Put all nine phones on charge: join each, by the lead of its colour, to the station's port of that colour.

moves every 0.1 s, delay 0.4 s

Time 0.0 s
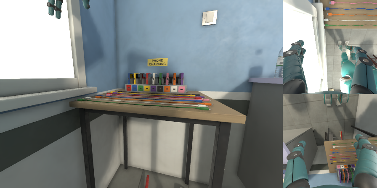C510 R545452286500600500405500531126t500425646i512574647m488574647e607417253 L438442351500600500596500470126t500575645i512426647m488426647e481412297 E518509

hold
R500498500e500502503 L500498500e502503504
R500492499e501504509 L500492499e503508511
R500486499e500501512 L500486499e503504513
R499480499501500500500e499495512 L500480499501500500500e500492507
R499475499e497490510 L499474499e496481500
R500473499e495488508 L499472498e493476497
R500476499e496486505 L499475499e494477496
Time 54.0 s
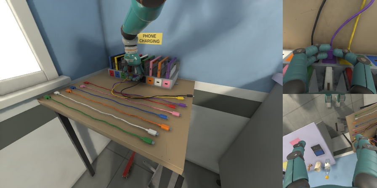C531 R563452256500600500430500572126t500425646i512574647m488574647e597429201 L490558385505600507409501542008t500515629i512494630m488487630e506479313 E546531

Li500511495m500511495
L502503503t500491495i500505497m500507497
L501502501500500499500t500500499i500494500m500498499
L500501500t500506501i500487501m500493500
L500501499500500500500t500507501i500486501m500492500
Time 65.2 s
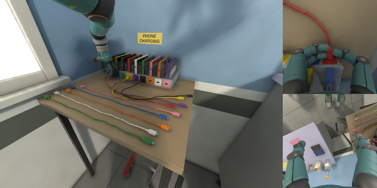C531 R563452256500600500430500572126t500425646i512574647m488574647e597429200 L450559405505600508415500552008t500514629i512491629m488487631e474484333 E546531

Li500508496m500513493
L503500503t500492495i500504498m500509496
L501500501500500500500t500501498i500495500m500500498
L501500500t500507499i500489501m500493499
L500500499t500508500i500488502m500492499
Lt500507501i500490502m500493500
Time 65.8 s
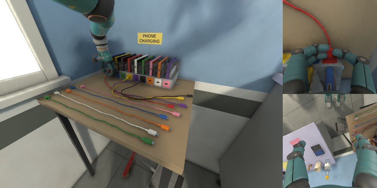C531 R563452256500600500430500572126t500425646i512574647m488574647e597429200 L450559405505600508415501552008t500514629i512491629m488487631e474484333 E546531

Lt500503501i500496501m500497500
L499497498i500499500e502494501
L497494494i500501500
L494490486t500499500
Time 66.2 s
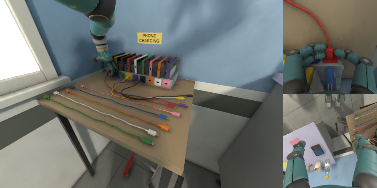C531 R563452256500600500430500572126t500425646i512574647m488574647e597429200 L450559404505600508415500552022t500520629i512481630m488481630e474483332 E546531

L490487479499499500500
L487488476499491500500
L486492476499482500500
L489495480499477500500
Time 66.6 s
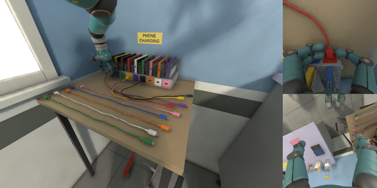C531 R563452256500600500430500572126t500425646i512574647m488574647e597429200 L449557402505600508415501552026t500522629i512479631m488479630e476481332 E546531

L490497484499474500500e510493496
L490498487499473501500e507494497
L491499487499474500500e506497497
L492499487499474500500e506497497
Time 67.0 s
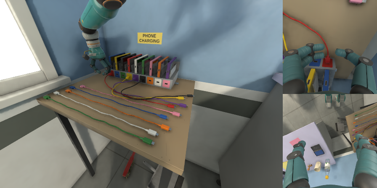C531 R563452256500600500430500572126t500425646i512574647m488574647e597429200 L443552392504600508407501536025t500521629i512479631m488479630e484477329 E546531

L491500487499473500500e505498497
L491499487499473500500e504498497
L491498487499474500500e504497497
L491499487499474500500e504498498
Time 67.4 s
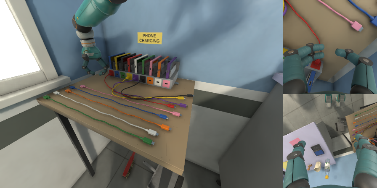C531 R563452256500600500430500572126t500425646i512574647m488574647e597429200 L439551386501600508400501496025t500521629i512480631m488479630e488475328 E546531

L491499487499473500500e503498498
L491499487499473501500e503498498
L491499488499473500500
L490502488499474500500
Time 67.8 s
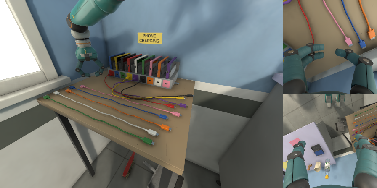C531 R563452256500600500430500572126t500425646i512574647m488574647e597429200 L435551379498600507413501452025t500521629i512480631m488479630e490474326 E546531

L489504489500475500500
L489510493500480500500
L489514497499487500500
L492513500499494500500
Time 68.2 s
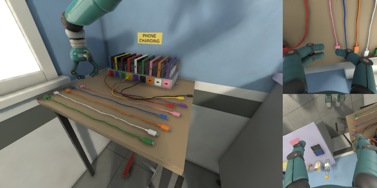C531 R563452256500600500430500572126t500425646i512574647m488574647e597429200 L430551374495600504440500420025t500521629i512480631m488479630e490473326 E546531

L495509502
L498505501
hold
L500500500
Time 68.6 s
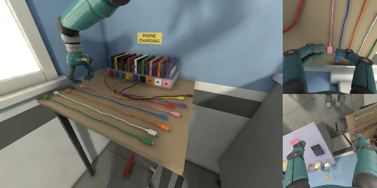C531 R563452256500600500430500572126t500425646i512574647m488574647e597429200 L426556372494600503458500409025t500521629i512480631m488479630e488477327 E546531

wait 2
L499503501501501500500
L498507501501502500500
L498510501500502500500
L498512502500502501500e496504502
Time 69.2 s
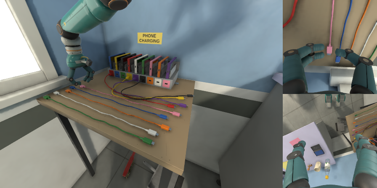C531 R563452256500600500430500572126t500425646i512574647m488574647e597429200 L425557372494600503458500409025t500521629i512480631m488479630e487478328 E546531

L498511501e497504501
L499508500
L500505500
L500503500
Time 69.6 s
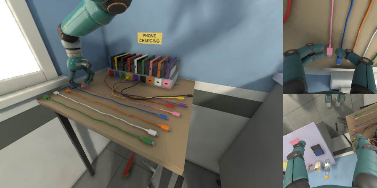C531 R563452256500600500430500572126t500425646i512574647m488574647e597429200 L425561373494600503455500410025t500521629i512480631m488479630e486480328 E546531

hold
L500501500
hold
hold
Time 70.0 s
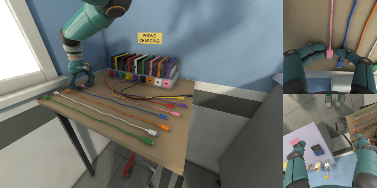C531 R563452256500600500430500572126t500425646i512574647m488574647e597429200 L424564373493600503455500411025t500521629i512480631m488479630e485481328 E546531

L499501501
L499502501t500496500i500504500m500504500
Li500504500m500505500
Lt500496500i500504500
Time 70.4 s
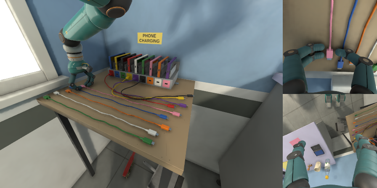C531 R563452256500600500430500572126t500425646i512574647m488574647e597429200 L424564373493600504455500411025t500521629i512480630m488479630e485482328 E546531

Lt500497500i500504501m500505500
Lt500497500i500504501m500505500
Lt500497500i500504501m500505500
Lt500499500i500504501m500502500
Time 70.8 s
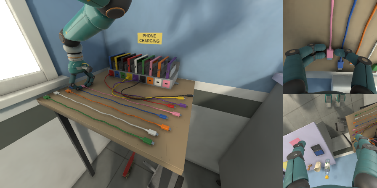C531 R563452256500600500430500572126t500425646i512574647m488574647e597429200 L424564373493600503455500411019t500519629i512483630m488483630e485482328 E546531

Lt500502500i500504501m500499500
Li500505501
Lt500501500i500505500
Li500505500
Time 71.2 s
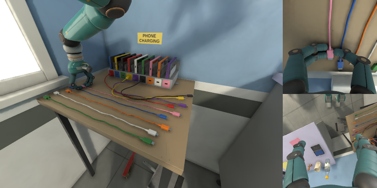C531 R563452256500600500430500572126t500425646i512574647m488574647e597429200 L424564373493600503455500411012t500516630i512487630m488487631e485482328 E546531

Lt500498500i500499500m500501500
Lt500494498i500503499m500505498
Lt500489495i500506496m500508496
Lt500486492i500510494m500511494
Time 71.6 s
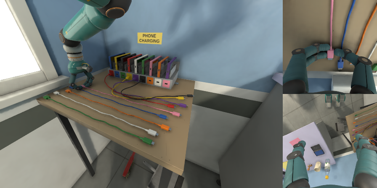C531 R563452256500600500430500572126t500425646i512574647m488574647e597429200 L424564373493600504455500411012t500518629i512492630m488486631e485482328 E546531

Lt500487493i500510495
hold
hold
L501499499
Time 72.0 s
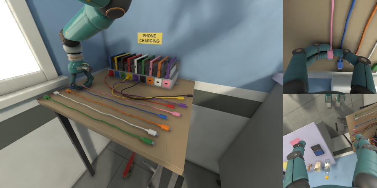C531 R563452256500600500430500572126t500425646i512574647m488574647e597429200 L424564373493600504455500411008t500515629i512493630m488487630e485482328 E546531

L503496499500501500500
L505489498500504500500
L506483497500509500500
L508477496500516500500
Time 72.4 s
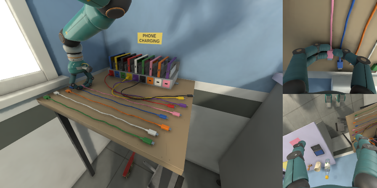C531 R563452256500600500430500572126t500425646i512574647m488574647e597429200 L424564373493600504455500411008t500515629i512493630m488487630e485482328 E546531

L510473495500523501500
L512476494499526504500
L514481493499526506500e522490485
L517485492499525508500e526493481
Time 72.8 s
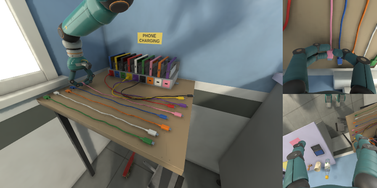C531 R563452256500600500430500572126t500425646i512574647m488574647e597429200 L427557371494600505443500418008t500515629i512493630m488487630e489477327 E546531

L518487491499524510500
L518489490499524511500
L518489490499524511500
L519491490499524511500
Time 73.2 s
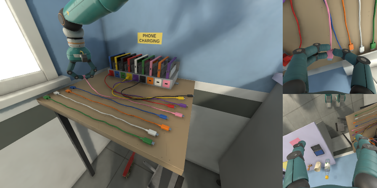C531 R563452256500600500430500572126t500425646i512574647m488574647e597429200 L433548368488599507416493446008t500515629i512493630m488487630e499473320 E546531

L519491491499524511500
L518491491499524511500
L518490490499524511500e520502467
L519491489499524511500
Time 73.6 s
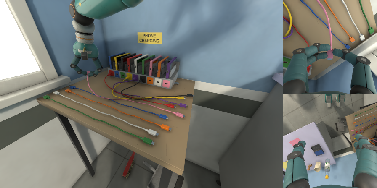C531 R563452256500600500430500572126t500425646i512574647m488574647e597429200 L440543365476596512405479476008t500515629i512493630m488487630e508474311 E546531

L520491489499524510500
L527491488499524510500
L535491485499523509500
L542495484498517506500
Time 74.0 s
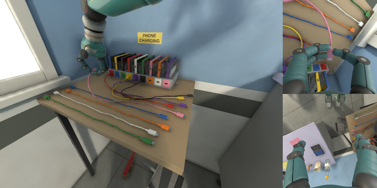C531 R563452256500600500430500572126t500425646i512574647m488574647e597429200 L448539361466592521408463512008t500515629i512493630m488487630e518476296 E546531

L545498484498510502500e508490461
L550500484498506499500e507465468
L556502483497502497500e505450475
L562503482496500496500e502454480
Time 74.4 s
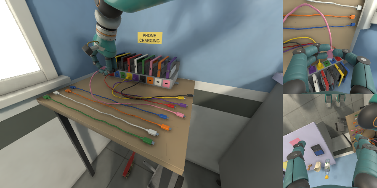C531 R563452256500600500430500572126t500425646i512574647m488574647e597429200 L464535354463587533425451545008t500515629i512493630m488487630e526479272 E546531

L562505482496499495500e500468484
L563508486495497492500e499479493
L561513493493496488500e499489508
L552520504490495484500e498494527
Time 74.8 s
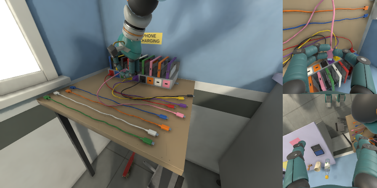C531 R563452256500600500430500572126t500425646i512574647m488574647e597429200 L489536347468589531426455551008t500515629i512493630m488487630e528462260 E546531

L537529516488493480500e496501548
L523531526488493480500e493513555
L515531529489495483500e491525551
L510524527493497487500e490527539
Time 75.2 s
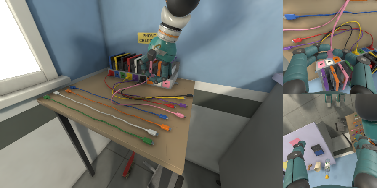C531 R563452256500600500430500572126t500425646i512574647m488574647e597429200 L515542344482596520418474550008t500515629i512493630m488487630e528457263 E546531

L507517521497498492500e492525525
L505511515e494520514
L504508509500499499500e497515507
L503505506e498510504
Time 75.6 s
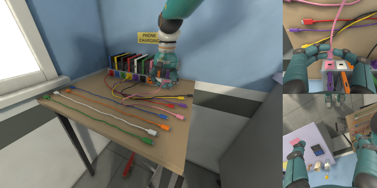C531 R563452256500600500430500572126t500425646i512574647m488574647e597429200 L524553353503600505411500545008t500515629i512493630m488487630e525462280 E546531

hold
hold
hold
hold
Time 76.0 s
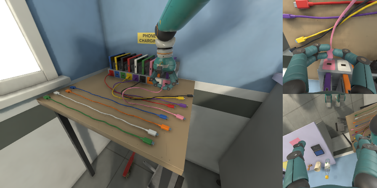C531 R563452256500600500430500572126t500425646i512574647m488574647e597429200 L526558359508600504410505544008t500515629i512493630m488487630e523471288 E546531

L501500502
L502500504500501501500e499507502
L504500508499501503500e497512506
L506501509499501504500e495511509
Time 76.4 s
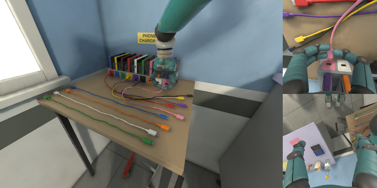C531 R563452256500600500430500572126t500425646i512574647m488574647e597429200 L526558360508600504410505544008t500515629i512493630m488487630e522472288 E546531

L505500509e496506508
L503500507501500500500
L502501504
L503499504502500499500
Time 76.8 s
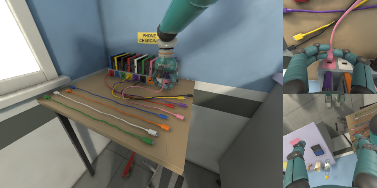C531 R563452256500600500430500572126t500425646i512574647m488574647e597429200 L527558362505600503410503544008t500515629i512493630m488487630e522475289 E546531

L502500504
L502500503
L502500503501500499500
hold
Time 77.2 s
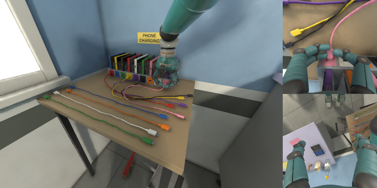C531 R563452256500600500430500572126t500425646i512574647m488574647e597429200 L529558365504600504411502545008t500515629i512493630m488487630e520477292 E546531

hold
L502499505501500500500
L503499507502500499500
L504499507
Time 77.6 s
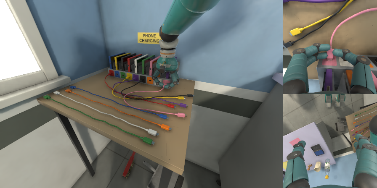C531 R563452256500600500430500572126t500425646i512574647m488574647e597429200 L529559365505600505410502545008t500515629i512493630m488487630e521477291 E546531

L504499508502500499500
hold
hold
L503499505501500500500
hold
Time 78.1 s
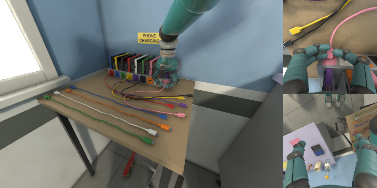C531 R563452256500600500430500572126t500425646i512574647m488574647e598429200 L529559366505600506411502545008t500515629i512493630m488487630e521477292 E546531

hold
hold
hold
hold
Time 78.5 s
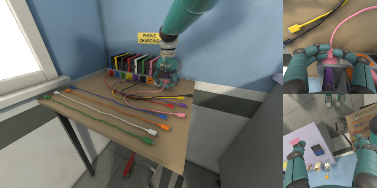C531 R563452256500600500430500572126t500425646i512574647m488574647e597429200 L530559367506600508411502545008t500515629i512493630m488487630e521477291 E546531

hold
hold
L501500503t500489493i500508495m500509495
L500500501500501500500t500496497i500500498m500503498
